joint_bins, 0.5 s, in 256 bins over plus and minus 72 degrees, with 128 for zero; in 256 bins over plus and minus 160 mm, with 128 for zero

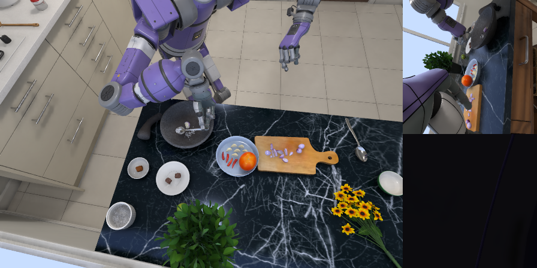R joints 90 62 -46 137 64 -104 -73, 460 -264 132, 72 -47 -51, -24 51 -82, 0, tips 15 39 124, 23 52 126, 6 51 126, -10 43 55. L joints 112 76 -72 134 91 -45 -40, 459 151 160, 55 -5 -83, -4 100 -9, 25, tips 15 -19 125, 15 -74 126, 6 -44 74, -10 -40 66. Torso joints 346. Camera 746 -420 773, -38 19 -91, 58 81 -7

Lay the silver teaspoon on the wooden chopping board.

110 151 149 122 155 167 128 0 128 128 128 128 128 128 128 128 128 128 128 128 128 128 128 128 128 128 128 66 128 128 128 128 128 128 128 128 128 128 128 128 128
